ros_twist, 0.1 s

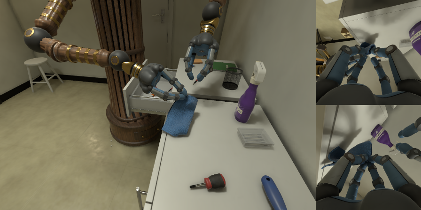R 819 -149 908, 77 53 -35, 34 12 93, 1, tips 0 -15 178, 11 4 178, -2 6 182, -13 0 179. L 779 -39 940, 35 -54 -77, 30 84 -45, 28, tips 0 24 179, 24 0 179, 0 -24 179, -24 0 179. Camera 1188 -504 1223, -67 45 -59, 56 83 -1

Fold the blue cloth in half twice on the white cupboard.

right_twist: {linear: {x: 0.035, y: -0.057, z: 0.064}, angular: {x: 0.43, y: 0.12, z: -0.17}}
right_gripper: {position: 0.000}
right_thumb: {thumb_x: 0.000, thumb_y: 0.000, thumb_z: 0.000}
right_index: {index_x: 0.000, index_y: 0.000, index_z: 0.000}
right_middle: {middle_x: 0.000, middle_y: 0.000, middle_z: 0.000}
right_ring: {ring_x: 0.000, ring_y: 0.000, ring_z: 0.000}
left_twist: {linear: {x: 0.000, y: 0.000, z: 0.000}, angular: {x: 0.00, y: 0.00, z: 0.00}}
left_gripper: {position: 0.028}
left_thumb: {thumb_x: 0.000, thumb_y: 0.000, thumb_z: 0.000}
left_index: {index_x: 0.000, index_y: 0.000, index_z: 0.000}
left_middle: {middle_x: 0.000, middle_y: 0.000, middle_z: 0.000}
left_ring: {ring_x: 0.000, ring_y: 0.000, ring_z: 0.000}
